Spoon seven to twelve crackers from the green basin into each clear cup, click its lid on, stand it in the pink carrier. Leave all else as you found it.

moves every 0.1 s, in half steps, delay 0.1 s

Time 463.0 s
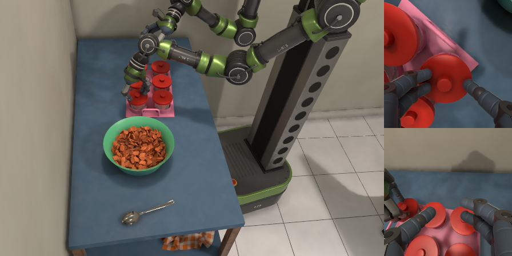C548 R477709551428564473465501594035t500473645i512526646m488526647e586713594 L471742506504600506424507435050t500534645i512467646m488468646e568692500

Lm500505500
Lt500496500i500505500
L504504499502500499500i500501500m500501500
Lt500491498i500507498m500507498
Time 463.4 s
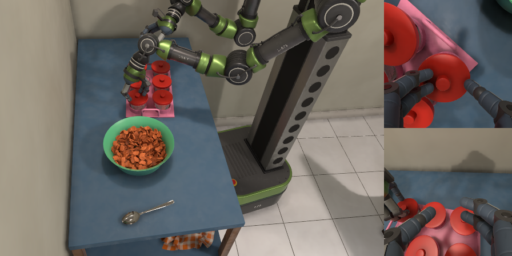C548 R477709551428564473465501594035t500473645i512526646m488526647e586713594 L471742506504600506424506435044t500532646i512470647m488472647e568692500

Lt500484496i500512497m500512497
Lt500481494i500515496m500515496
Lt500489497i500509498m500510498
Lt500509503i500492502m500492502
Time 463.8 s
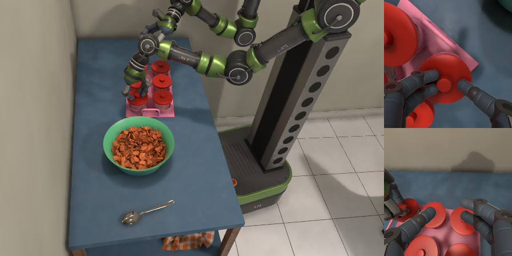C548 R477709551428564473465501594035t500473645i512526646m488526647e586713594 L471742506504600506424507435021t500519642i512480644m488481644e568692500

Lt500514505m500488503
Lt500514505i500490503m500486504
L504500499t500508502i500495501m500490502
Lt500506502i500497501m500492502
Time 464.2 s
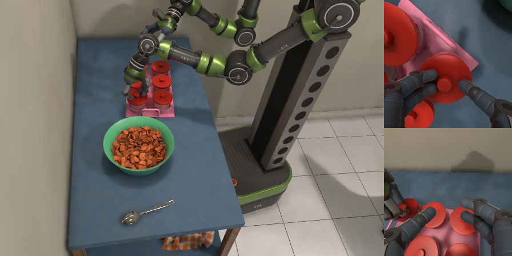C548 R477709551428564473465501594035t500473645i512526646m488526647e586713594 L471742506504600506424507435033t500525645i512475646m488474646e568692500

Lt500505501i500499500
Lm500497500
hold
Lm500500499
